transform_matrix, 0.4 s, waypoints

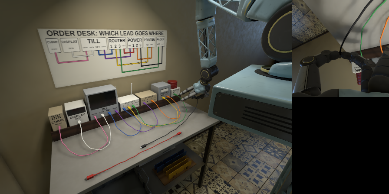R 519 -439 918, 36 -31 -88, 67 74 1, 4, tips 0 -15 159, 30 128 154, 0 12 161, -30 126 155. Base. Camera 67 530 1366, 68 -62 -40, -68 -73 -2
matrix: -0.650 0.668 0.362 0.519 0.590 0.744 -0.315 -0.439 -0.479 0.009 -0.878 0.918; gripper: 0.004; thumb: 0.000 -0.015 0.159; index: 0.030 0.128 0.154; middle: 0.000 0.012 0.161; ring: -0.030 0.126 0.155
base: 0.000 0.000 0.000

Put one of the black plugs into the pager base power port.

matrix: -0.856 0.232 0.463 0.597 0.210 0.973 -0.099 -0.452 -0.473 0.012 -0.881 0.907; gripper: 0.000; thumb: 0.000 0.003 0.146; index: 0.030 0.129 0.153; middle: 0.000 -0.016 0.140; ring: -0.030 0.127 0.156
